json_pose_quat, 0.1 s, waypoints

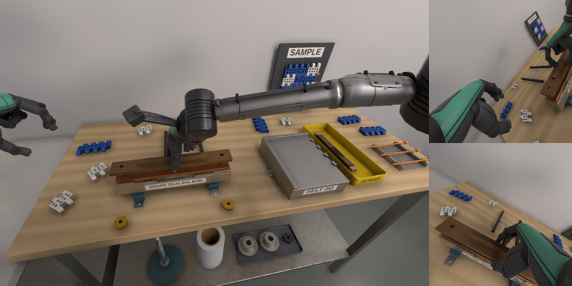R 518 3 951, -1 22 -98, 100 0 -1, 34, tips 15 22 124, 24 71 125, 6 71 125, -10 42 57, -20 38 54. L 533 271 1047, 30 -18 -94, -81 47 -35, 50, tips 15 -14 124, 24 -79 125, 6 -80 126, -10 -40 66, -21 -39 59. Base. Head -12 31. Camera 147 -18 1301, 76 -17 -63, -20 -98 3
{"right": {"position": [0.518, 0.003, 0.951], "rotation": [0.081, -0.703, -0.703, -0.074], "gripper": 0.034, "thumb": [0.015, 0.022, 0.124], "index": [0.024, 0.071, 0.125], "middle": [0.006, 0.071, 0.125], "ring": [-0.010, 0.042, 0.057], "little": [-0.020, 0.038, 0.054]}, "left": {"position": [0.533, 0.271, 1.047], "rotation": [0.089, -0.491, 0.853, -0.154], "gripper": 0.050, "thumb": [0.015, -0.014, 0.124], "index": [0.024, -0.079, 0.125], "middle": [0.006, -0.080, 0.126], "ring": [-0.010, -0.040, 0.066], "little": [-0.021, -0.039, 0.059]}, "base": [0.000, 0.000, 0.000], "head": [-0.202, 0.549]}

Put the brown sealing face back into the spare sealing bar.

{"right": {"position": [0.516, 0.003, 0.947], "rotation": [0.080, -0.706, -0.700, -0.075], "gripper": 0.020, "thumb": [0.019, 0.058, 0.111], "index": [0.022, 0.052, 0.120], "middle": [0.005, 0.052, 0.118], "ring": [-0.010, 0.041, 0.056], "little": [-0.020, 0.039, 0.054]}, "left": {"rotation": [0.087, -0.494, 0.852, -0.151], "middle": [0.006, -0.080, 0.125], "ring": [-0.010, -0.040, 0.065]}, "head": [-0.195, 0.552]}
